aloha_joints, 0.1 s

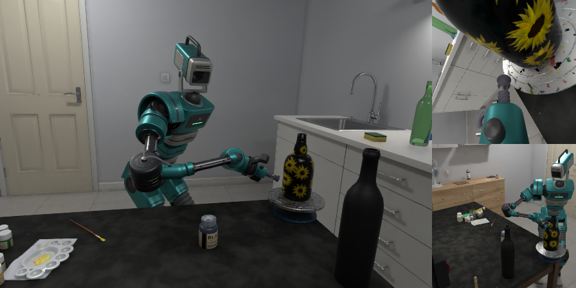R joints 79 50 -56 112 -135 35 60, 519 -63 856, 72 58 -39, 32 -77 -55, 40. Torso joints 343. Camera 823 -945 1185, -53 82 -23, 84 55 3
[1.379, 0.872, -0.970, 1.952, -2.353, 0.609, 1.045, 1.00, 0.343]

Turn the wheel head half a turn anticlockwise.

[1.366, 0.800, -0.967, 1.875, -2.323, 0.638, 1.087, 1.00, 0.343]
